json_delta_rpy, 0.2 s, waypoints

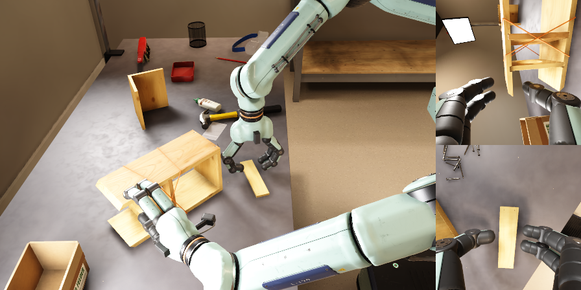R 700 -51 23, 0 0 -100, -94 -35 0, 46, tips 0 -35 159, 15 33 160, -15 33 160. L 931 230 152, 74 -66 -11, -8 7 -99, 55, tips 0 40 177, 15 -38 178, -15 -38 178. Camera 674 803 776, 11 -78 -61, -99 -10 -5

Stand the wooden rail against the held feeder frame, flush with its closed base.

{"right": {"position": {"x": 0.8, "y": 0.8, "z": -5.2}, "rotation": {"roll": -0.3, "pitch": -0.4, "yaw": 0.0}, "grip": 0.27, "thumb": {"thumb_x": 0.0, "thumb_y": 4.0, "thumb_z": -2.0}, "index": {"index_x": 0.0, "index_y": -3.0, "index_z": -1.0}, "middle": {"middle_x": 0.0, "middle_y": -3.0, "middle_z": -1.0}}, "left": {"position": {"x": -0.1, "y": 0.1, "z": -0.2}, "thumb": {"thumb_x": 0.0, "thumb_y": 0.0, "thumb_z": 0.1}, "index": {"index_x": 0.0, "index_y": 0.2, "index_z": 0.4}, "middle": {"middle_x": 0.0, "middle_y": 0.2, "middle_z": 0.4}}}
